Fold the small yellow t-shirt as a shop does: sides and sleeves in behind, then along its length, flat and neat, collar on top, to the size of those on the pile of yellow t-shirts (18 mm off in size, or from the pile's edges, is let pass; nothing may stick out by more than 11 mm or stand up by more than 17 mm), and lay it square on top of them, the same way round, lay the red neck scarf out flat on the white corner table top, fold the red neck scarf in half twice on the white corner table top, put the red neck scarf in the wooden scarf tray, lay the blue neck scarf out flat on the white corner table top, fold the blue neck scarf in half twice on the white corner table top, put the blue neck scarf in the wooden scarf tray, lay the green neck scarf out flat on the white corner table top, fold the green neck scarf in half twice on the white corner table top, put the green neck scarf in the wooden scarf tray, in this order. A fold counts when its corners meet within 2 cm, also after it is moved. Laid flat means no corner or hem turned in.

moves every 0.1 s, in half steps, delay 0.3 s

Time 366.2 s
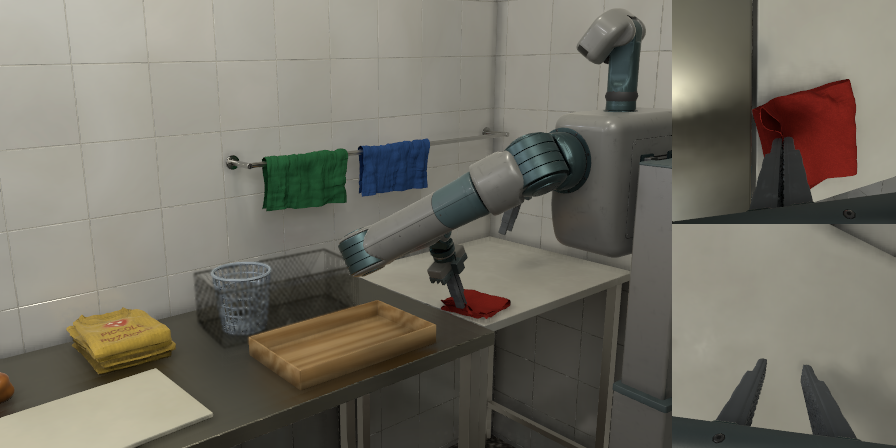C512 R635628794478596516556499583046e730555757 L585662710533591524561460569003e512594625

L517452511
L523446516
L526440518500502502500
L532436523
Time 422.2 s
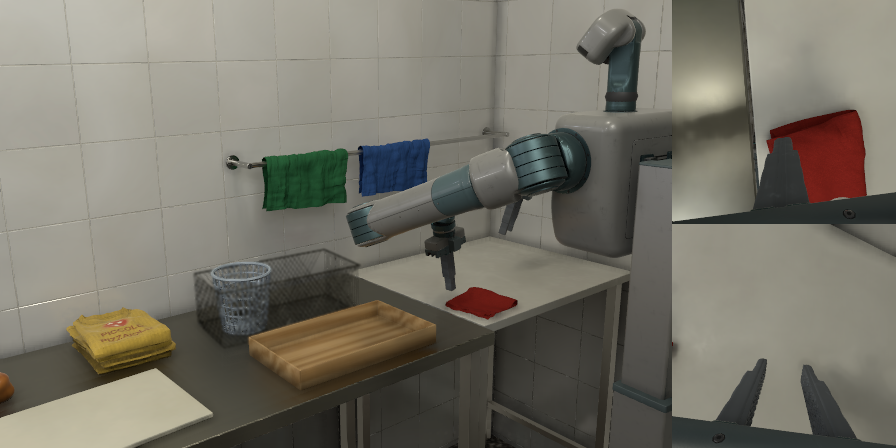C512 R635628794478596516556499583046e731555757 L578652720514598510573483566000e517583646

R497500484502494498500 L503496490502510506500
R496504476502490498500 L505494486503516508500
R496506472502488496500 L507494483503518510510
R496506470502486496500 L508492481503522512506
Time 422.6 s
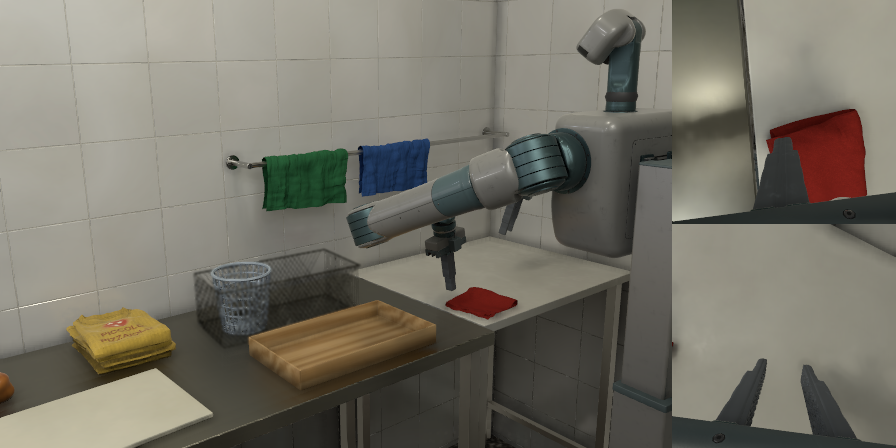C512 R635628793478596516556499583046e731555757 L578652720514598510573483566000e517583646

R495506468502484496497 L510492479505524512505
R493508464502482496500 L510492477505526514500
R493508462500482496500 L512494475505528514504
R493510458500480496500 L512494475505530516500
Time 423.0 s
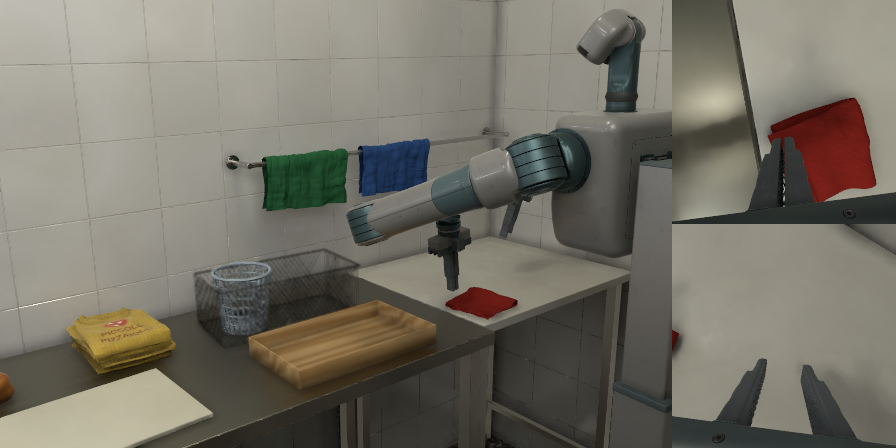C512 R634630789478596515550497587046e730555757 L580652718509599511581486557003e517582647

R492510456502480496500 L512494475505532516500
R492510454502478496500 L514494475505534518500
R492510454501478494497 L514494473505536518504
R492510453501476494500 L514494473506536520500
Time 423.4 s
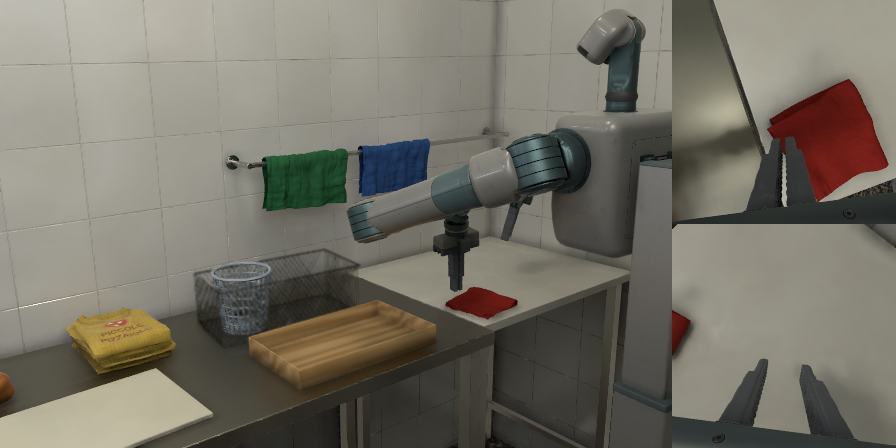C512 R633631784479597513541496591043e730556757 L581651714503599513590491543006e517581648

R492512451501476494500 L514494471506538520500
R490512449503474494500 L516494473508538519500e505484516
R492512449503474494500 L516496473508540519503e507484517
R492512447501474494500 L518496472508540519500e507486517
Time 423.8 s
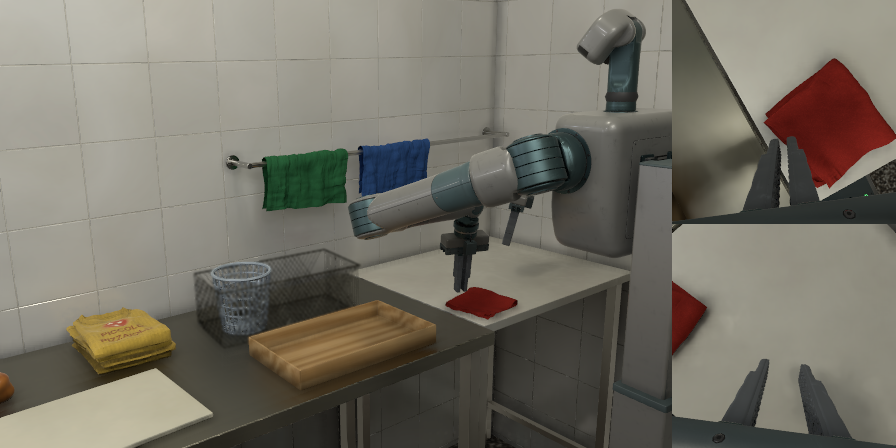C512 R632633777481597512529494596040e729557757 L584650711496599516597500524010e517579650

R492512447501474494497 L520496470506542520500e510488519
R492514447501472494500 L520496470506542522500e510488521
R490514447501472494500 L518496472508542521503
R489514445501472494500 L518498472508542521500
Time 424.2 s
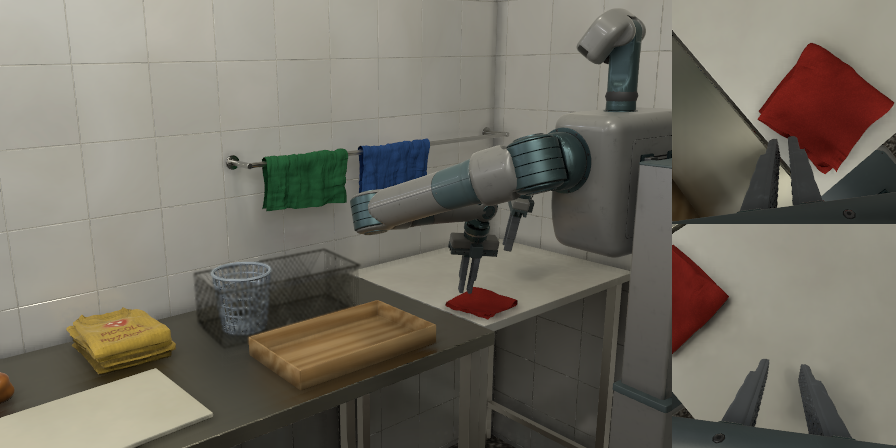C512 R630636770482598511516492598040e727558758 L586650707490597521599509505013e518577652

R489514445501472494500 L520498472508542521500
R491514445503472494500 L520498472508544521500
R491514445503472494497 L520500474508544521500
R491514445501472494500 L520502474508542521500
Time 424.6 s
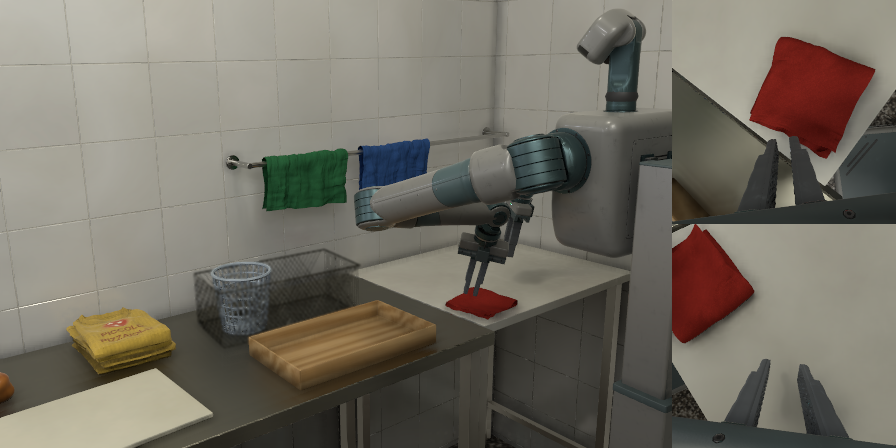C512 R629638761484598509499491600037e724559758 L589649703484594529595522480016e520576655

R491514445501474494500 L520506474508542521503
R492514447501474494500 L520508474508542521500e522494524
R492512447501474494500 L522510476506540522500
R492512449501474494500 L520510476506540522500
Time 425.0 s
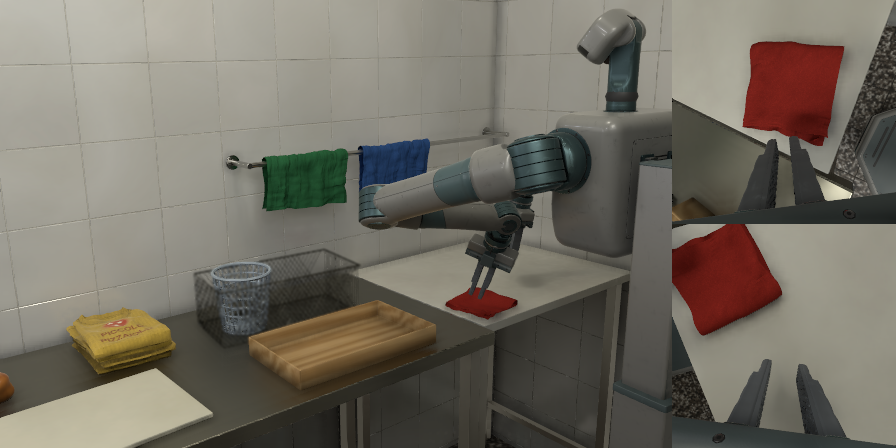C512 R627641752486599508483490598034e720560759 L593650699481591538585535459016e523575659

R492512451501474494497 L520512478506538520500
R492512451501476494500 L520514478508538519500
R492512453503476494500e462506503 L520514478508538519500
R492512454503476494500e462504503 L518516478507536517500
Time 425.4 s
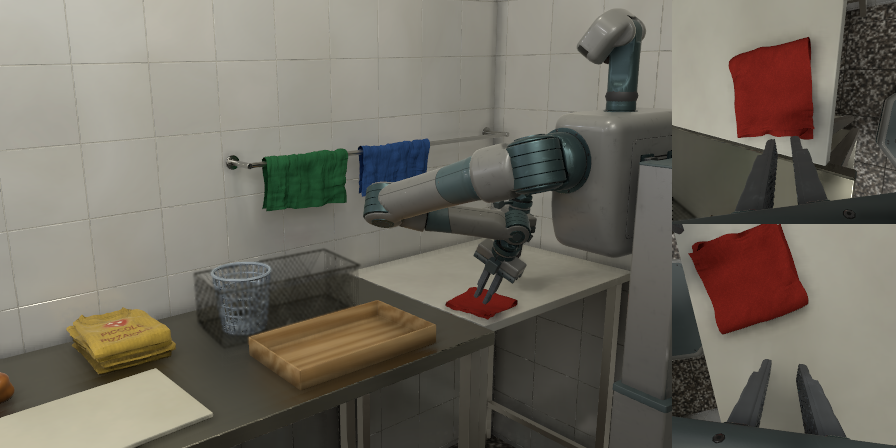C512 R626643745488599507470490595034e716562759 L596651696480587545571544445019e527575663

R492510456501478494500e464502503 L518516480505534518503
R493510458502480496500 L518516480505532516500
R495510458502480496500 L519516482505530516500
R495508462502480496500 L517516483505530514500
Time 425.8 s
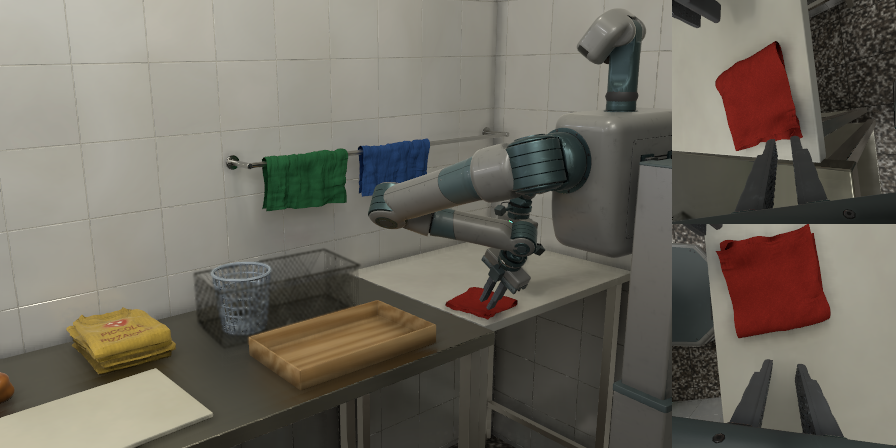C512 R625645738491599507457490590031e710563760 L599654693481583552552554434019e531576666

R495508464502482496500 L517514485505528514500e513512507
R493506468502484496500 L513512485503524514500e506518498
R496506470502486496497 L513512487503522512500e503524492
R496504472500488496500 L511510487503520510500e499522486
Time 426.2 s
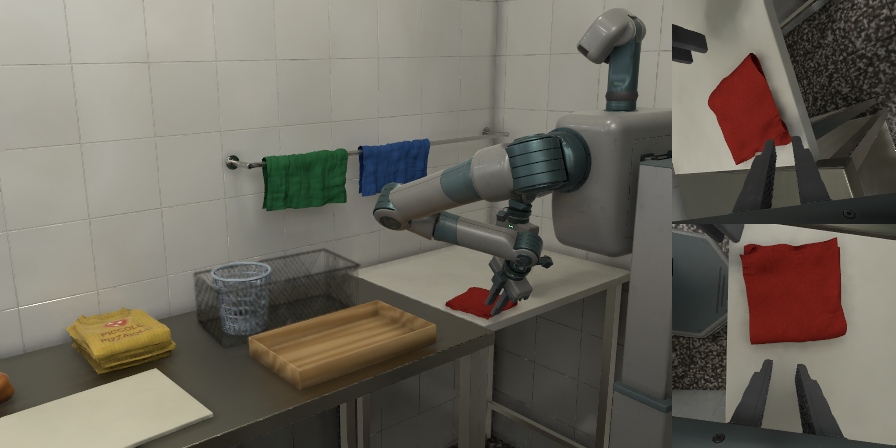C512 R624647731493599507446490583031e705564760 L602657690484579559533560427022e534577668

R496504476500488498500 L511510489503518508500e497520486
R499502484 L507506491502512506500e497514490
R499502490
hold
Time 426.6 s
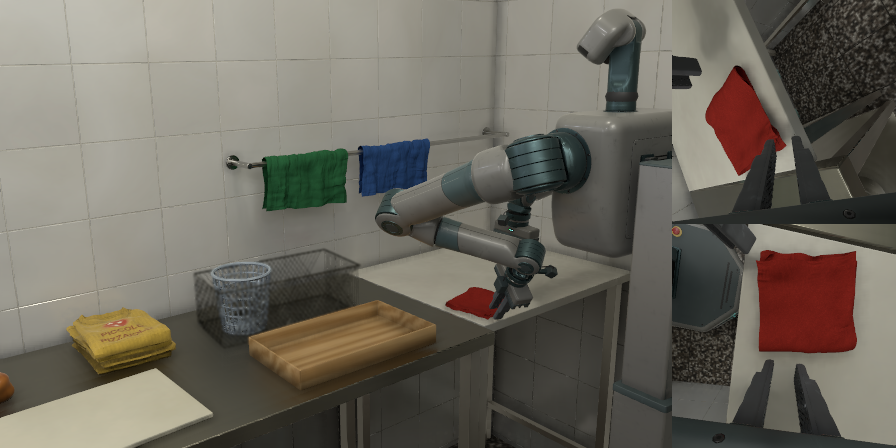C512 R623649727494600507439491579028e701565760 L604659688486577562520563425022e536581668

hold
hold
hold
hold
L500500502e491500493
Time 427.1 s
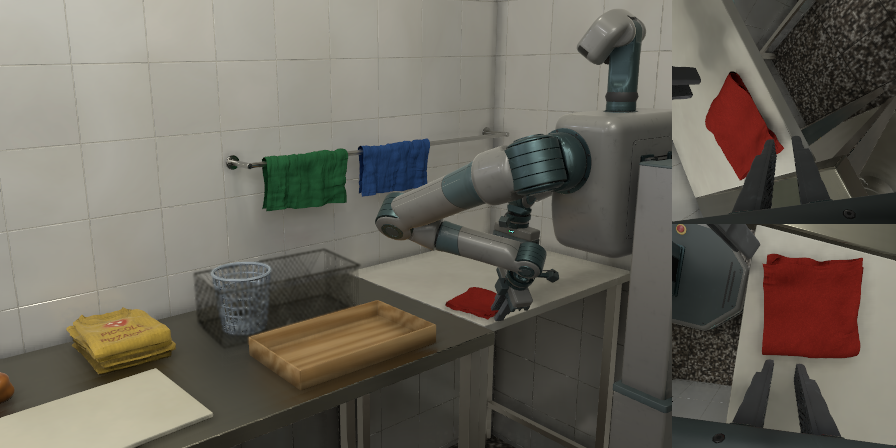C512 R623649725494600507437491577028e700566760 L605660687487577563515564425022e536583667

L499502506498500500503e485502485
L497504512496500498500e480502480
L497506514494500499500e478500482
L496506518494500499500e481494488
L498504520492500499500
L496502522494500499500
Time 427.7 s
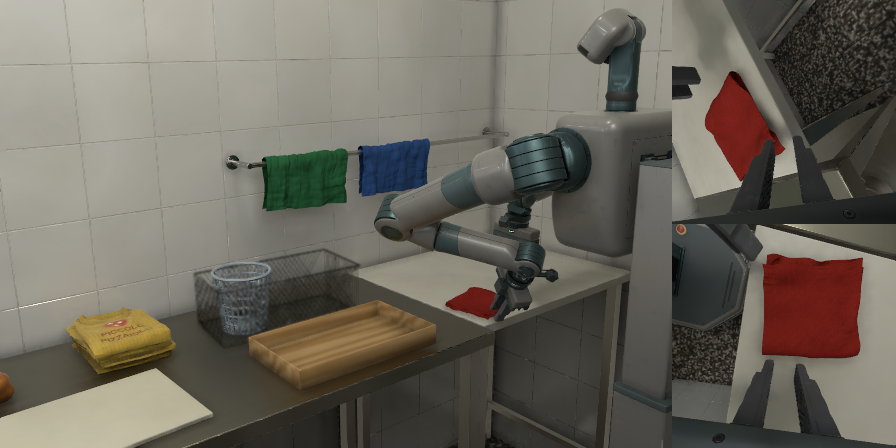C512 R623649725494600507437491577028e700566760 L604660689488577562515563424025e534584665

L496502522494500499500
L494502523
L494500523
L496500518
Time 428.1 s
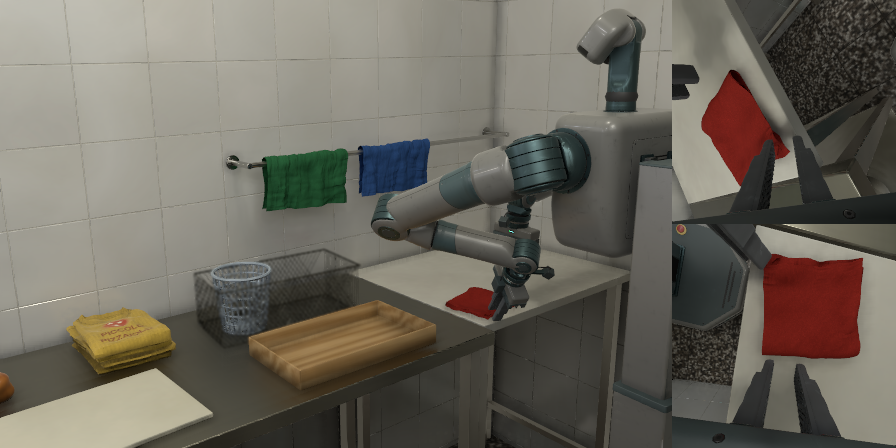C512 R623649725494600507437491577028e700566760 L604661692488580559516560422025e532583664

L497498514
hold
L500498504
hold
